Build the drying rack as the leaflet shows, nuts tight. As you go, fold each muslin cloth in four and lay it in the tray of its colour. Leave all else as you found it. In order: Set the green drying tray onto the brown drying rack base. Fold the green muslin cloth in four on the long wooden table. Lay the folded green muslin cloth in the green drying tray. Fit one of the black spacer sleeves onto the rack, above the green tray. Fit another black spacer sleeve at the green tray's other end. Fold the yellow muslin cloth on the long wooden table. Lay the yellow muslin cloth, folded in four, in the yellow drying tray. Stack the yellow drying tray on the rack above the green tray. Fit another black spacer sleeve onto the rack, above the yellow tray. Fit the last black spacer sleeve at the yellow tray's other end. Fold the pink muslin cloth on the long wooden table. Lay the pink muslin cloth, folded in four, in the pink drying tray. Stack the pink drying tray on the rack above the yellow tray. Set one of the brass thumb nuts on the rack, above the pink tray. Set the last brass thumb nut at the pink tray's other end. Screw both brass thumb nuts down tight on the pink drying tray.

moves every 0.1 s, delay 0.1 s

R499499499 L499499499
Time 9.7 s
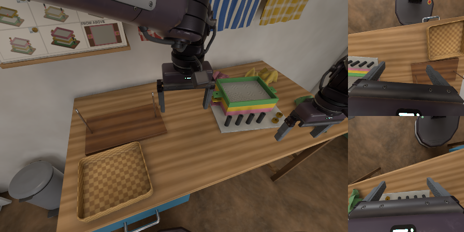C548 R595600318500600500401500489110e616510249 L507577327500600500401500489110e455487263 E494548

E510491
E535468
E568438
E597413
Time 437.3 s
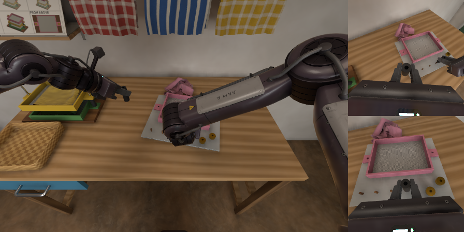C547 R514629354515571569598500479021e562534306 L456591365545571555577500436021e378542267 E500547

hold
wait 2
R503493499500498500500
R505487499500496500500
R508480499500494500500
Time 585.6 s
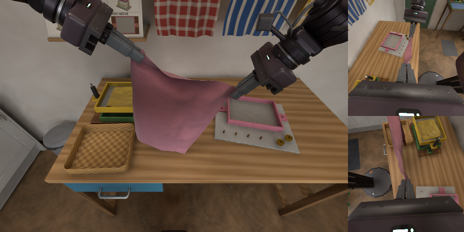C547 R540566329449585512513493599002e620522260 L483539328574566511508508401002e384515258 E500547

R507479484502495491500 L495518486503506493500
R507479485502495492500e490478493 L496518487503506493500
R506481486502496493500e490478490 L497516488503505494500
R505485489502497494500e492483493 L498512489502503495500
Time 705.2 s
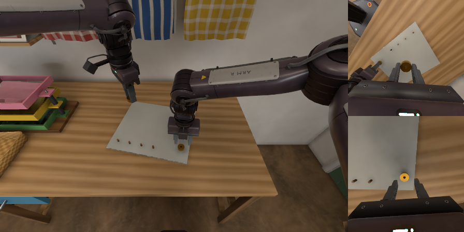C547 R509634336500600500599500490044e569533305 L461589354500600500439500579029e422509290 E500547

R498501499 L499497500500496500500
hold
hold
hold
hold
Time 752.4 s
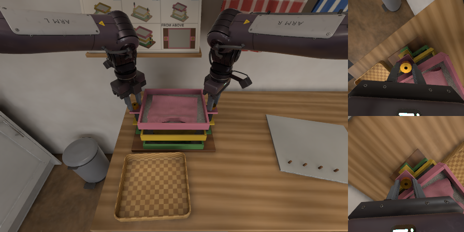C547 R538604359500600500436500423033e578519297 L462604359500600500564500577033e424514294 E500547

R500499498500497500500 L500498498500496500500
R500498498500482500500e494495499 L500498498500481500500
R500499498500465500500 L500499499500465500500
R500499498500458500500 L500500499500458500500
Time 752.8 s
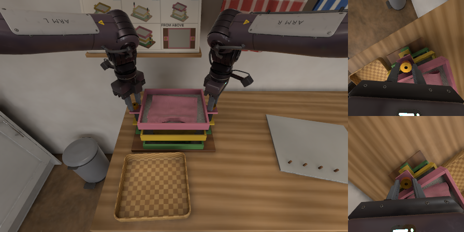C547 R538604359500600500452500412033e578518296 L462604358500600500548500588033e423515295 E500547

R500500499500457500500 L499500499500457500500
R500500499500457500500 L500500498500457500500
R500499498500456500500e495499501 L500500498500456500500e502503502
R500499498501456500500e498502502 L500499499500456500500
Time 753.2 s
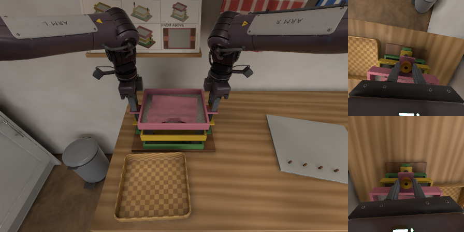C547 R538604359500600500508500400033e576514295 L462604358500600500492500600033e421520296 E500547

R501500499501460500500 L501498499500460500500e505499501
R501499499500475500500 L500500498500475500500
hold
hold
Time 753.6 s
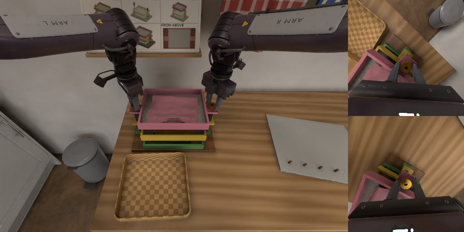C547 R538604359500600500559500420033e575513294 L462604358500600500440500580033e421519296 E500547

R499499499500500500484 L500499499500500500484
hold
hold
hold
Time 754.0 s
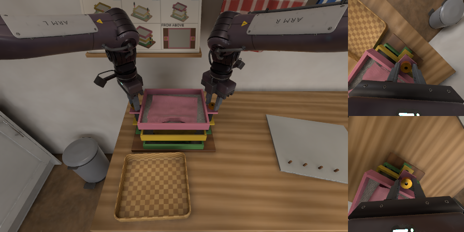C547 R538604359500600500560500420033e575513294 L462604358500600500440500580033e421519296 E500547

hold
R500500499
R500500499501503500500 L500499498500503500500
R500500499501518500500 L500499498500518500500e506496500
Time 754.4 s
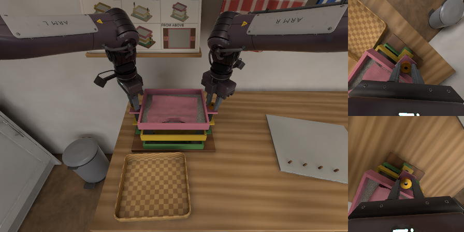C547 R538604359500600500559500419029e575513294 L462604358500600500441500580027e422519296 E500547

R500500499500533500500 L500499498500533500500
R500500499500540500500 L500499498500540500500
R500500499500541500500 L500499498500541500500e508492498
R500500499500541501500 L500499498500541500500
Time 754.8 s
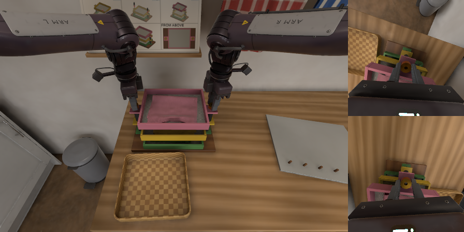C547 R538604359500600500514500401029e577516296 L462604358500600500486500599027e423516295 E500547

R500500499501541501500 L500499498500541500500e505499501
R500500499500542500500e498504502 L500499498500542500500e501505503
R500500499500539500500 L500499498500539500500
R500500499500524500500 L500499498500524500500
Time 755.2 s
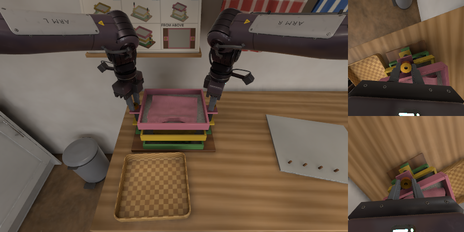C547 R538604358500600500454500411029e579519297 L462604358500600500546500589027e424515294 E500547

hold
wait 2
R500500499500500500510 L500499498500500500510
R500500499500500500504 L500499498500499500506
hold
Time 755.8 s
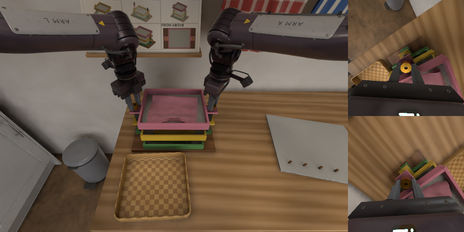C547 R538604359500600500441500419029e579520297 L462604358500600500559500581027e424514294 E500547

hold
L500499499
hold
hold
